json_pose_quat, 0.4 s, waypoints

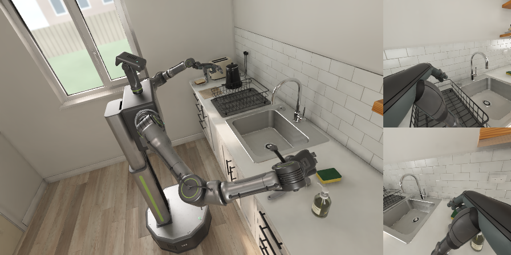R 626 -623 1201, 4 67 -74, 99 7 11, 114, tips 18 -13 147, 25 124 148, 5 125 149, -15 125 145, -33 123 122. L 627 409 1214, 25 -58 -78, -92 11 -38, 114, tips 18 13 147, 28 -124 148, 8 -124 149, -12 -48 79, -25 -46 71. Camera 215 -1166 1880, 7 82 -57, 96 -21 -19
{"right": {"position": [0.626, -0.623, 1.201], "rotation": [0.224, -0.623, -0.696, -0.279], "gripper": 0.114, "thumb": [0.018, -0.013, 0.147], "index": [0.025, 0.124, 0.148], "middle": [0.005, 0.125, 0.149], "ring": [-0.015, 0.125, 0.145], "little": [-0.033, 0.123, 0.122]}, "left": {"position": [0.627, 0.409, 1.214], "rotation": [0.084, 0.582, -0.741, 0.324], "gripper": 0.114, "thumb": [0.018, 0.013, 0.147], "index": [0.028, -0.124, 0.148], "middle": [0.008, -0.124, 0.149], "ring": [-0.012, -0.048, 0.079], "little": [-0.025, -0.046, 0.071]}}

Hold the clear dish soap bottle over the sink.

{"left": {"position": [0.610, 0.399, 1.161], "rotation": [0.042, 0.500, -0.829, 0.248], "ring": [-0.012, -0.047, 0.079]}}
